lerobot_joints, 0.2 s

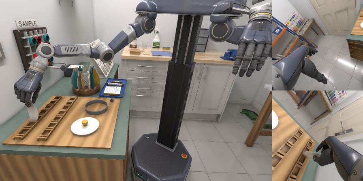R joints 29 61 -23 34 41 -59 -60, 707 -397 121, 15 -23 -96, 84 54 0, 6, tips 15 32 124, 15 62 125, 6 44 74, -10 40 66, -22 39 60. L joints 86 80 -49 127 84 -99 33, 361 311 359, 0 0 -100, -100 0 0, 96, tips 15 12 123, 21 -106 124, 4 -106 125, -13 -107 122, -28 -104 102. Torso joints 650. Base. Camera 931 288 485, -76 -48 -44, -55 83 5
{"right_j1.pos": 29.4, "right_j2.pos": 61.2, "right_j3.pos": -22.7, "right_j4.pos": 34.1, "right_j5.pos": 41.4, "right_j6.pos": -58.7, "right_j7.pos": -60.5, "right_grip.pos": 6, "right_thumb_x.pos": 15.2, "right_thumb_y.pos": 31.9, "right_thumb_z.pos": 123.9, "right_index_x.pos": 15.5, "right_index_y.pos": 62.3, "right_index_z.pos": 125.3, "right_middle_x.pos": 6.4, "right_middle_y.pos": 43.8, "right_middle_z.pos": 73.8, "right_ring_x.pos": -10.1, "right_ring_y.pos": 40.1, "right_ring_z.pos": 66.1, "right_little_x.pos": -21.6, "right_little_y.pos": 38.9, "right_little_z.pos": 59.8, "left_j1.pos": 86.4, "left_j2.pos": 79.6, "left_j3.pos": -48.8, "left_j4.pos": 127.0, "left_j5.pos": 83.7, "left_j6.pos": -98.9, "left_j7.pos": 32.8, "left_grip.pos": 100, "left_thumb_x.pos": 15.1, "left_thumb_y.pos": 12.0, "left_thumb_z.pos": 123.1, "left_index_x.pos": 21.1, "left_index_y.pos": -105.7, "left_index_z.pos": 124.2, "left_middle_x.pos": 4.0, "left_middle_y.pos": -106.2, "left_middle_z.pos": 125.3, "left_ring_x.pos": -12.5, "left_ring_y.pos": -106.9, "left_ring_z.pos": 121.5, "left_little_x.pos": -28.1, "left_little_y.pos": -104.4, "left_little_z.pos": 102.2, "t1.pos": 650.4, "forward.pos": 0.0, "left.pos": 0.0, "turn_left.pos": 0.0}

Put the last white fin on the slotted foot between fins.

{"right_j1.pos": 29.4, "right_j2.pos": 61.3, "right_j3.pos": -22.7, "right_j4.pos": 34.0, "right_j5.pos": 41.4, "right_j6.pos": -58.7, "right_j7.pos": -60.5, "right_grip.pos": 1, "right_thumb_x.pos": 15.2, "right_thumb_y.pos": 34.9, "right_thumb_z.pos": 123.9, "right_index_x.pos": 15.5, "right_index_y.pos": 57.3, "right_index_z.pos": 125.3, "right_middle_x.pos": 6.5, "right_middle_y.pos": 44.3, "right_middle_z.pos": 73.2, "right_ring_x.pos": -10.1, "right_ring_y.pos": 40.1, "right_ring_z.pos": 65.2, "right_little_x.pos": -21.3, "right_little_y.pos": 38.9, "right_little_z.pos": 59.9, "left_j1.pos": 86.4, "left_j2.pos": 79.6, "left_j3.pos": -48.8, "left_j4.pos": 127.0, "left_j5.pos": 83.7, "left_j6.pos": -98.9, "left_j7.pos": 32.8, "left_grip.pos": 100, "left_thumb_x.pos": 15.1, "left_thumb_y.pos": 12.0, "left_thumb_z.pos": 123.1, "left_index_x.pos": 21.1, "left_index_y.pos": -105.7, "left_index_z.pos": 124.2, "left_middle_x.pos": 4.0, "left_middle_y.pos": -106.2, "left_middle_z.pos": 125.3, "left_ring_x.pos": -12.5, "left_ring_y.pos": -106.9, "left_ring_z.pos": 121.5, "left_little_x.pos": -28.1, "left_little_y.pos": -104.4, "left_little_z.pos": 102.2, "t1.pos": 650.3, "forward.pos": 0.1, "left.pos": 0.1, "turn_left.pos": 0.0}
